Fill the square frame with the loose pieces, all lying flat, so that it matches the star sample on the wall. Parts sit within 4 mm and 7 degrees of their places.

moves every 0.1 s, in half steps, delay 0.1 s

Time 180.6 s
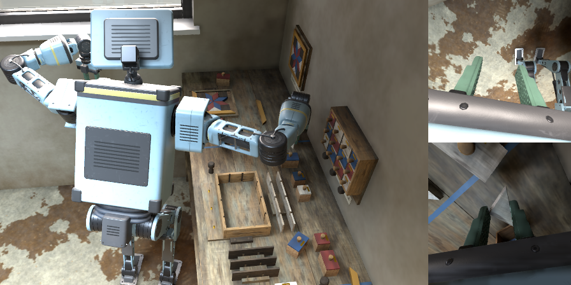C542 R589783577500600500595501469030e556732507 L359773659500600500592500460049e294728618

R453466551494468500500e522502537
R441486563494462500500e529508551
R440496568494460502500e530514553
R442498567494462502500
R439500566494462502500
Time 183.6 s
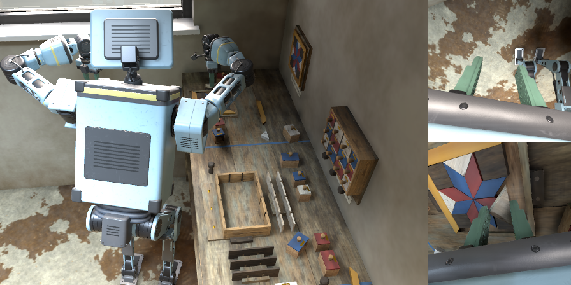C542 R501783673503596473489527595030e535728619 L359773659500600500592500460049e294728618

hold
hold
hold
R497506499
R497512499498498501500
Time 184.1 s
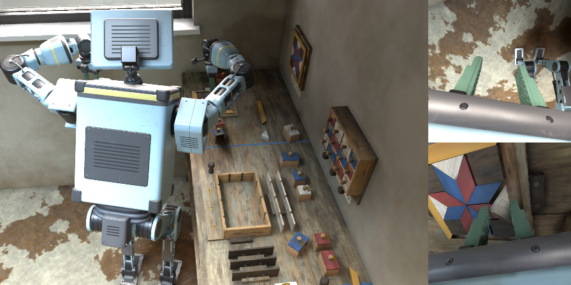C542 R501787673503596474488527596030e535730619 L359773659500600500592500460049e294729618

R499518498
R499522498
R501520496
R502516493
R502510493
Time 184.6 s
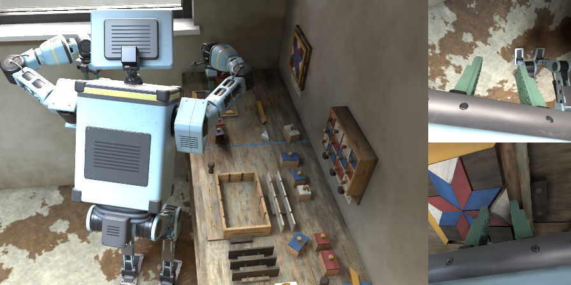C542 R501792672503596473487527595030e536733619 L359773659500600500592500460049e294729618

R501504496
R499500498
hold
hold
R500500500500500500510
R500500500500500500507
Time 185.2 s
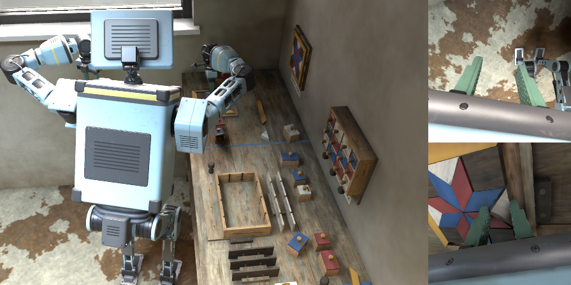C542 R501793671503596473487527595030e537733619 L359773659500600500592500460049e294729618

hold
hold
hold
hold
R500464500
R502426499502504499497
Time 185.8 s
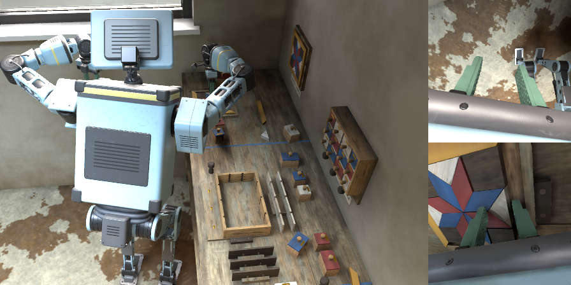C542 R501793671503596473487527595037e537733619 L359773659500600500592500460049e294729618

R515404493504522494500
R532406483508540491500
R558430473511552488500
R582462461511558488500e562476432
R597486454511562488500e567486422
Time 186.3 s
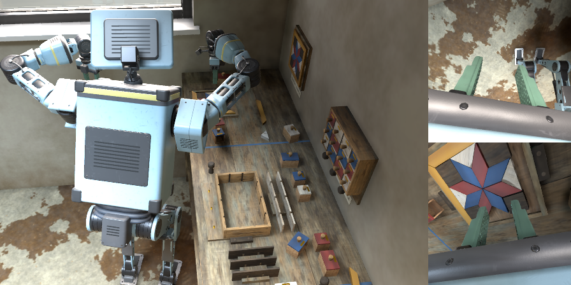C542 R508772668502598478513522597034e542724612 L359773659500600500592500460049e294729618

R598496453511562490500
R597502454512560492500
R595502455510560492500
R596500452510560492500
R596502452511560494500
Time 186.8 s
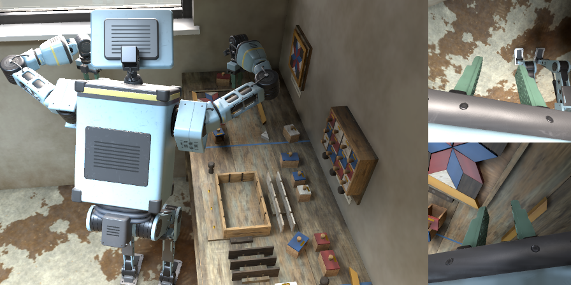C542 R534770656501599488566509575034e559724590 L359773659500600500592500460049e294729618

R597508454511562496500
R591518456510560497500e527520426
R576542463510558499500
R558562473508554499500
R531570486504536499500
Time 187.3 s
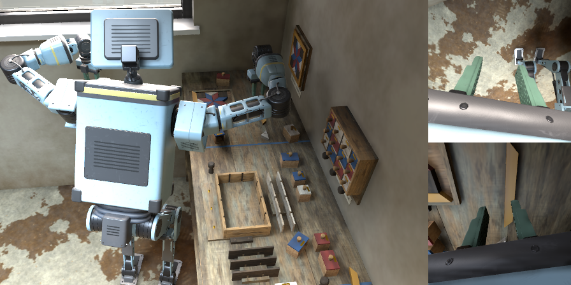C542 R558774644499600498596501528034e568731569 L359773659500600500592500460049e294728617

R510558497502516499500
R500534500502504499500
hold
hold
R498500501500500500500
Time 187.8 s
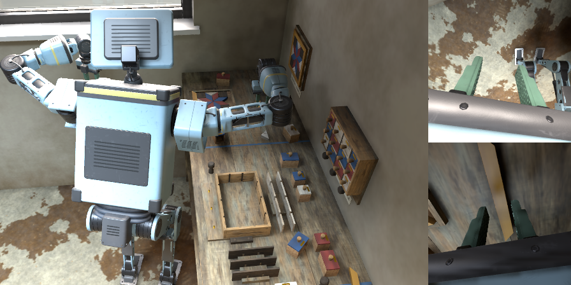C542 R562787642500600501599500511034e569735564 L359773659500600500592500460049e294728618

hold
hold
R500526500
R500550500
R502546499
R500526500
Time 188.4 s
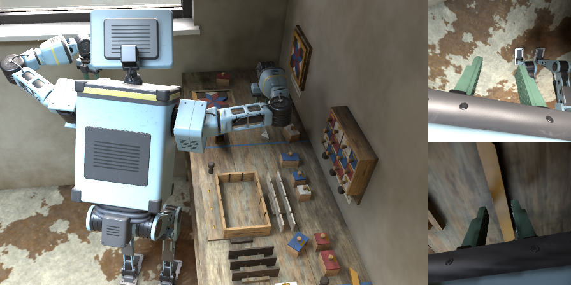C542 R562792642499600500599500511034e569737565 L359773659500600500592500460049e294728618

R499512498
R500506500
R500504500
hold
hold
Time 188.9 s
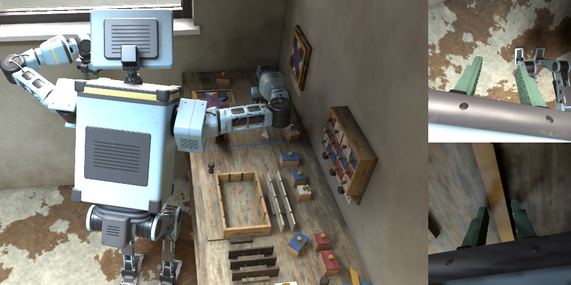C542 R562796642500600501599500511034e569738565 L359773659500600500592500460049e294728618

R500498500500500500481
hold
hold
hold
hold
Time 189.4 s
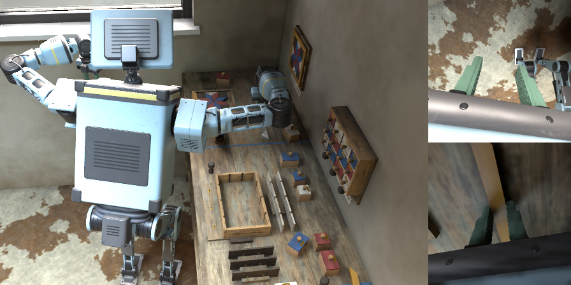C542 R562796642500600501599500511020e569738564 L359773659500600500592500460049e294728618

R500500500500500500491
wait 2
R500466500
R500432500
R500410500500504500500
R497406503498512501500e495472510
R487416511497522499500e492466521
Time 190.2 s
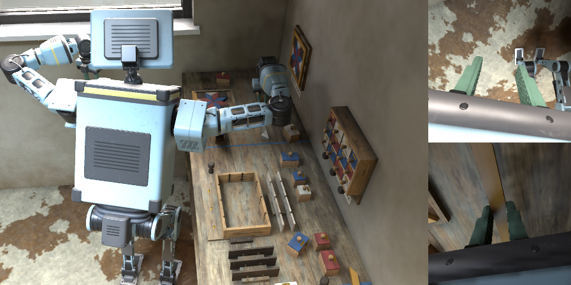C542 R562781642499600501600501509020e569735564 L359773659500600500592500460049e294728618

R472436517497532499500
R458458526497536499500
R447474532496538499500
R442486536496538499500
R438494537497538499500
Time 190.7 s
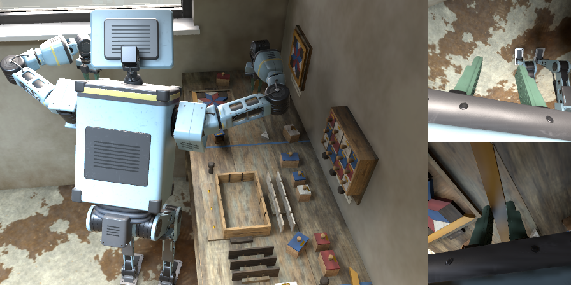C542 R552768648500600498597500478020e566728573 L359773659500600500592500460049e294728618

R440498536499536498500
R440498536499536498500
R438500537497538499500e475478546
R438500537497538499500
R440500536497538499500
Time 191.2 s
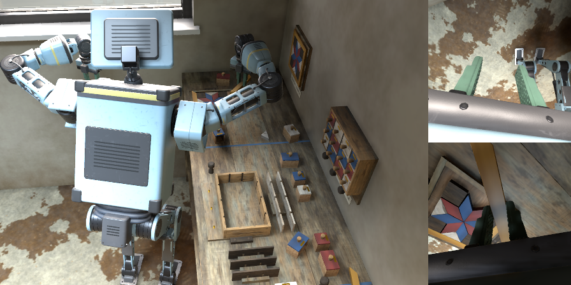C542 R536767658500600496584497446020e560723586 L359773659500600500592500460049e294728618

R440500536497538499500
R440498536499536498500
R440500536499536498500
R440500536499538496500
R438502537497538497500e453482549
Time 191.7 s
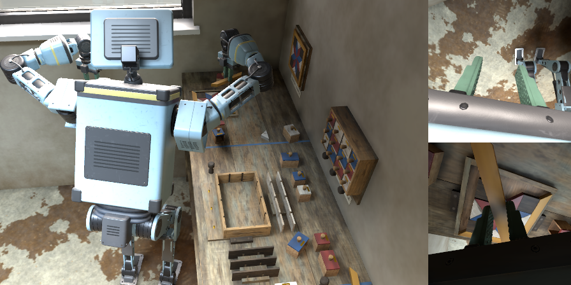C542 R519767668500600494560495420020e552719599 L359773659500600500592500460049e294728618

R438506537497538497500
R442510536499538496500
R445522532499536496500
R452536528499536496500
R468556519499534496500
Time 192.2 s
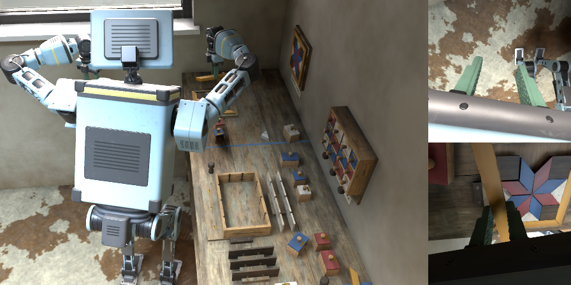C542 R503771677501600491529491405020e539717612 L359773659500600500592500460049e294728618

R484570509499528498500
R494570502500516500500
R499556498
R500530500
R500510500
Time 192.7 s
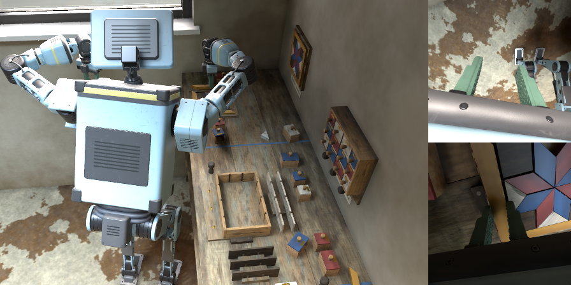C542 R500787679500600490512490401020e537724617 L359773659500600500592500460049e294728618

hold
hold
R500504500
R500510500499500498500
R502516499
R501518497
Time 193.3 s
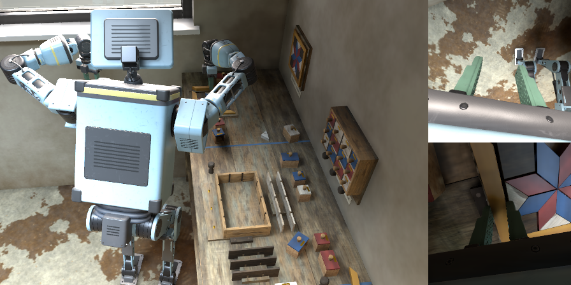C542 R500788679501600490512490401020e537725617 L359773659500600500592500460049e294728618

R500512494
R501504491
hold
R499502498
R500506500
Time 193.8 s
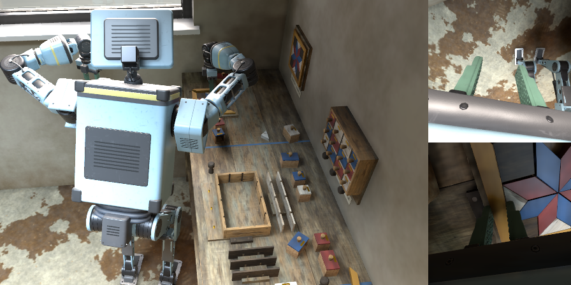C542 R501791678501600490512490401020e538726616 L359773659500600500592500460049e294728618

R500508500
hold
hold
hold
R500500500500500500510
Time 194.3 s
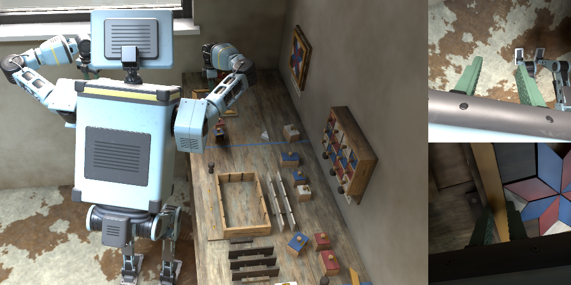C542 R500792678501599490512490401020e538726616 L359773659500600500592500460049e294728618

R500500500500500500506
hold
hold
hold
hold
R500466500
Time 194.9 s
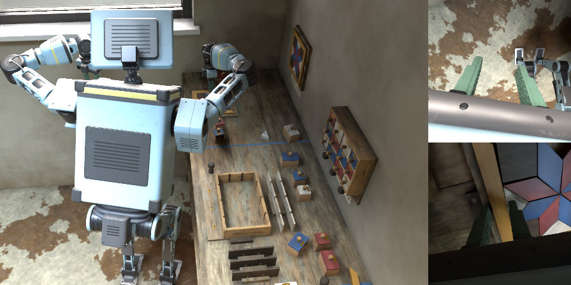C542 R500792678501599490512490401026e538726616 L359773659500600500592500460049e294728618

R501432497500496500518e498466492
R510406486501482502500e508454479
R525406467501468504500e528460462
R547430438502458506500e557474435
R567464415502452506500
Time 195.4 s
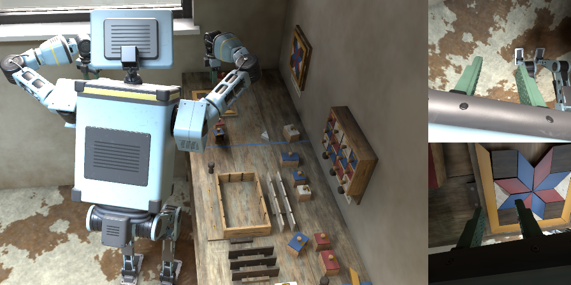C542 R504773673501600491529491405044e540718612 L359773659500600500592500460049e294728618

R576488404501450504500
R577496401501450504500
R577500399501450504500
R575502400501452504500
R577500399501450504500
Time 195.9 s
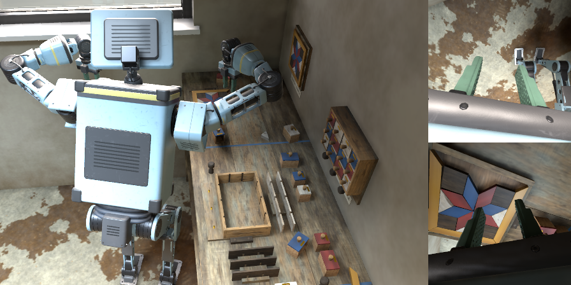C542 R524770647501600494569495428044e560722586 L359773659500600500592500460049e294728617

R575500402503450503500
R575500402503450503500
R577502401501450504500
R577500401501450502500
R575502402503452501500
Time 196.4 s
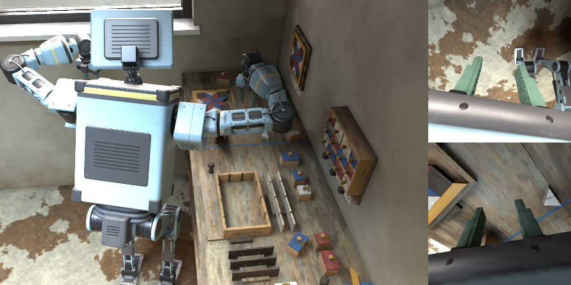C542 R545770620500600498594499466044e570736554 L359773659500600500592500460049e294728617

R576514404503452501500e488548390 Le499500498
R572530410503452501500e479528389
R554554432500456500500e476514407
R530574463502466499500
R512574486500480500500
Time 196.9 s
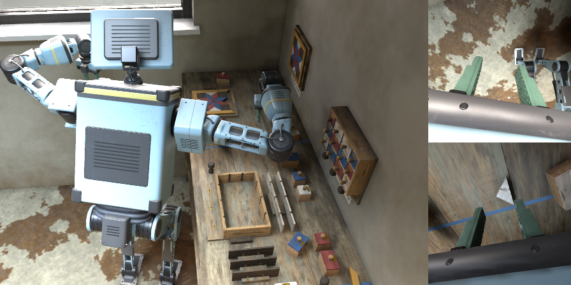C542 R562779598499600500600501508044e566747526 L359773658500600500592500460049e294728617

R503558495500492500500
R498532501
hold
hold
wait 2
R500518500
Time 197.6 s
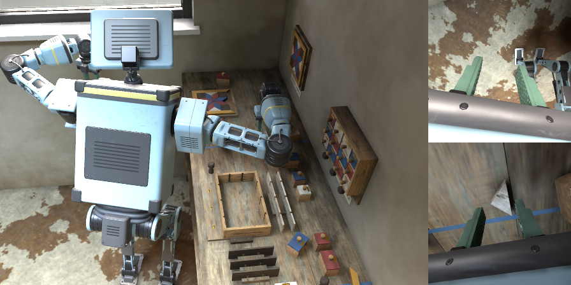C542 R563789597499600500599501514044e564747521 L359773659500600500592500460049e294728618

R500534500499502498500
R502534499
R500524500
R500514500
hold
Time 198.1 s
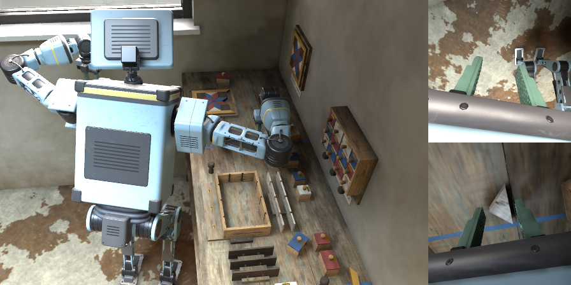C542 R563795597500600500599500513044e564747520 L359773659500600500592500460049e294728618

R500502500
R500500500500500500480
R500500500
hold
hold
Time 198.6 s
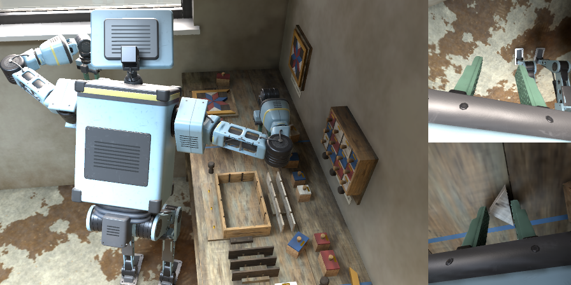C542 R563796597500600500599500513030e564747520 L359773659500600500592500460049e294728618

hold
R500500500500500500492
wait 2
R500468500e501508502
R500434500e504506505
R501410502501500502500e507500517
R497406503e512488524
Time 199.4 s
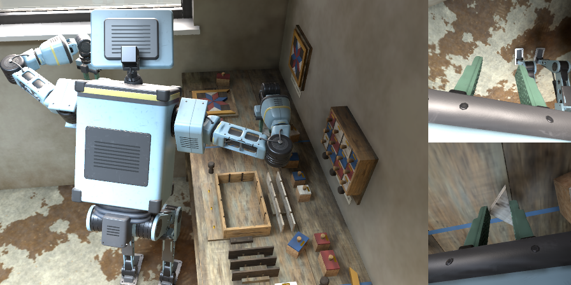C542 R563787597500600500599500513030e564748521 L359773659500600500592500460049e294728618

R484412522499500504500e518478543
R470428543498500507500
R456454565499500509500
R447476576499500509500
R442492582499500509500
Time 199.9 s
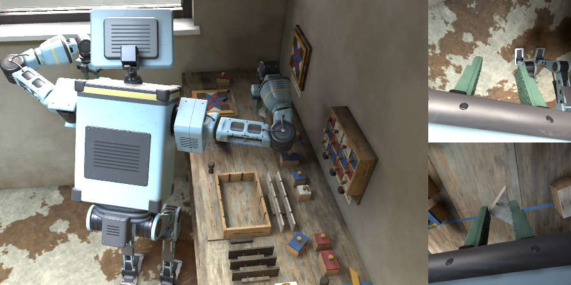C542 R555768608494600500599506513030e568743534 L359773659500600500592500460049e294728617

R441498584499500509500
R441500584501500508500
R443500584501500508500
R441500584501500508500
R441500584499500509500
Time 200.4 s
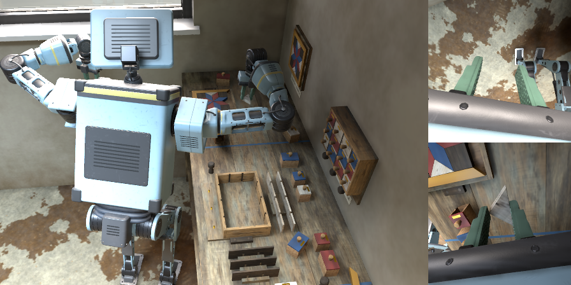C542 R540767630486599498598514513030e570738559 L359773659500600500592500460049e294728617

R442502582501500508500e480486582
R442506582501500508500e477486579
R444516579501502508500
R450532573501502508500
R464558552501500508500
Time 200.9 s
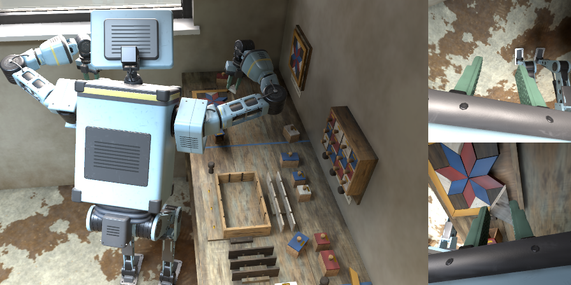C542 R524769652479598497597522512030e565735582 L359773659500600500592500460049e294728618

R481578525500500506500
R494574508
R500556500
R499532498
hold
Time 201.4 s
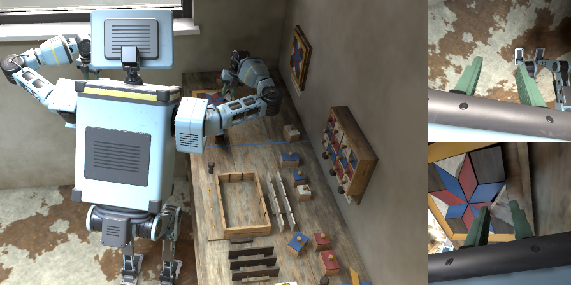C542 R520786657475597497596525512030e563740587 L359773659500600500592500460049e294728618

R502500499
hold
hold
hold
R500506500501500502500
R502512499501498502500
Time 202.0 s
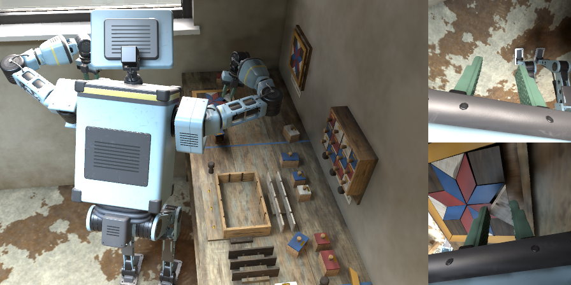C542 R520787657475597498596525512030e563741587 L359773659500600500592500460049e294728618

R502518499
R500522500
R496520501
R496514501
R496510501
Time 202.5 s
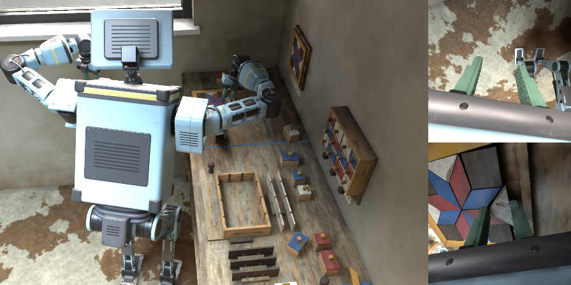C542 R520792658474597497596526513030e563743587 L359773659500600500592500460049e294728618

hold
R499502503
hold
R500500500
hold
R500500500500500500510
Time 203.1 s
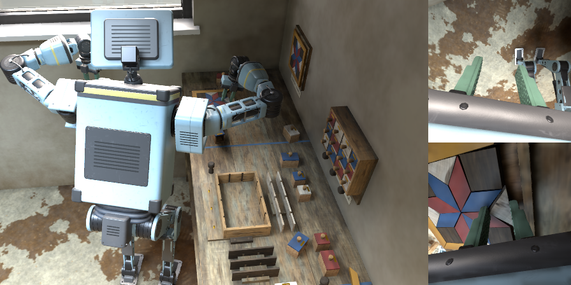C542 R520793658474597497596526513030e563743587 L359773659500600500592500460049e294728618

R500500500500500500507
hold
hold
hold
hold
R500464500
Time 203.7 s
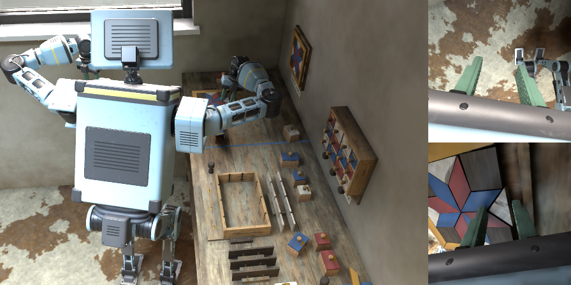C542 R520793658474597497596526513037e563743587 L359773659500600500592500460049e294728618

R501428497500504500500
R509404482494520496500
R522404457491538490500
R539430424490550489500
R551464397490556489500
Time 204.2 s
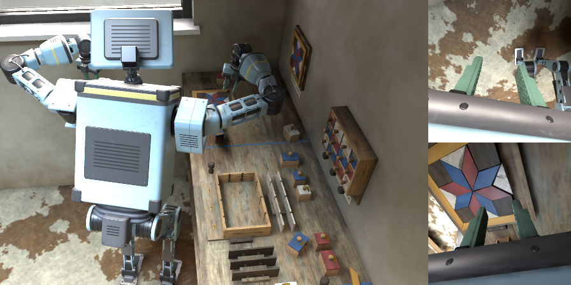C542 R523773651478598498597522493037e564738585 L359773659500600500592500460049e294728618

R557488383490558489500
R559496382490556489500
R559500382490556489500
R557500383492558488500
R557500383494558487500
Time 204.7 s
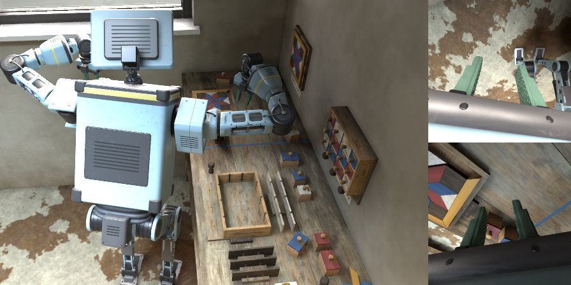C542 R538770621488599499582509443037e570739555 L359773659500600500592500460049e294728617

R558500380494558489500
R554500388497554490500e475528384 Le500498500
R546500403497548490500e469520399 Le500498500
R538500423498538492500e468504416
R530500442498528494500e472494431
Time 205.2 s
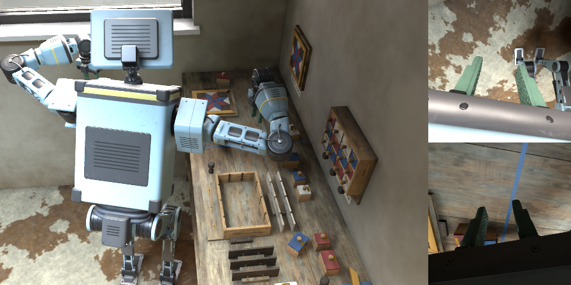C542 R552770592498600500545501411037e565745523 L359773659500600500592500460049e294728617

R515500470499514496500e483490461
R505500490e494494489
Re501500502
R501500502500500500500
hold
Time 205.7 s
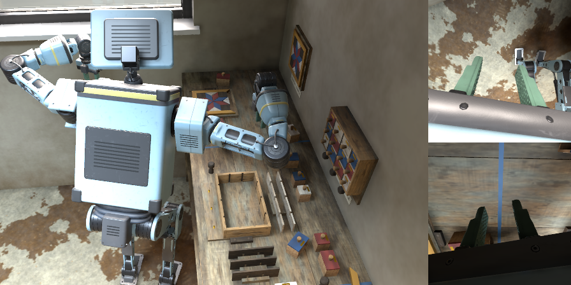C542 R555770586500600500536500407037e561744514 L359773659500600500592500460049e294728618

hold
B493498495
B481495487
B467491477
B455488469
B446485464
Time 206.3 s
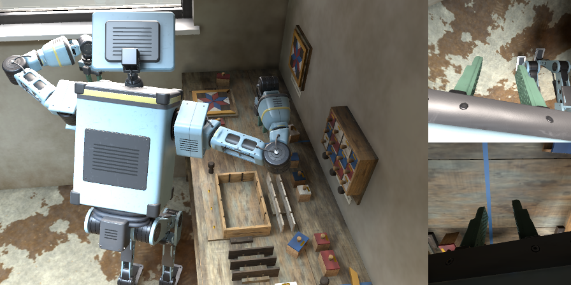C542 R557770575500600500533500406037e561744502 L364774654500600499590499457049e298728615

B442484461
B441485460
B443486461
B450487466
B459489472
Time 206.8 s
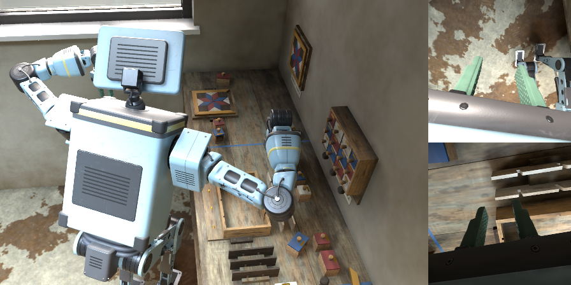C542 R562770522500600500519500402037e556744451 L383773629500600500583500445049e311728600

B472492480
B485496489
hold
hold
hold
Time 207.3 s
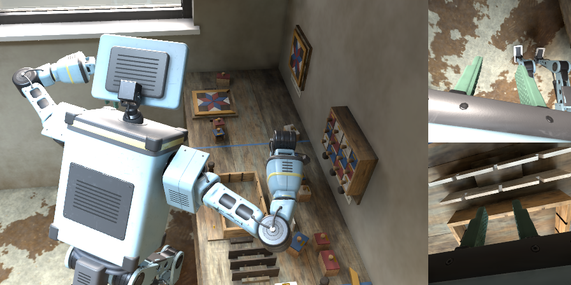C542 R562770499500600501513501401037e551744428 L390773617500600500579500439049e317728593

hold
hold
hold
hold
R518500471500516500497e477490476
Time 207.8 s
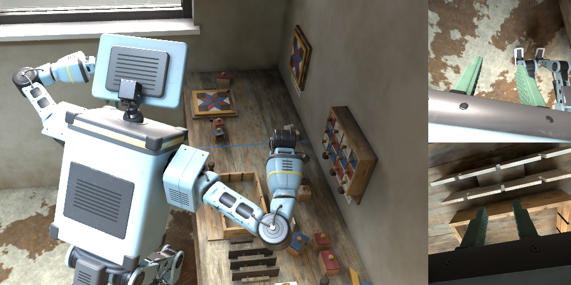C542 R562770500500600500513500401037e551744429 L390773618500600500580500439049e317728594

R539500439499532498500e449470447
R556500413501544497500e428452435
R564500399501550496500e417430439
R569498394501554496500e419424451
R570498391501556496500e437450468
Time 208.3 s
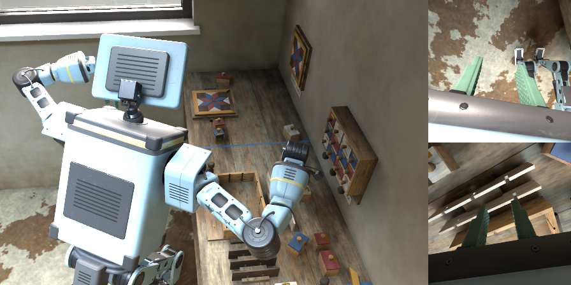C542 R573770483501600501483501402034e537734417 L390773618500600500580500439049e317728593

R571500393501556496500e457480478
R570502391501558496500e472494486
R570500391501558496500e482496491
R570500391501556496500e495498497
R570502391501556497500e505500503
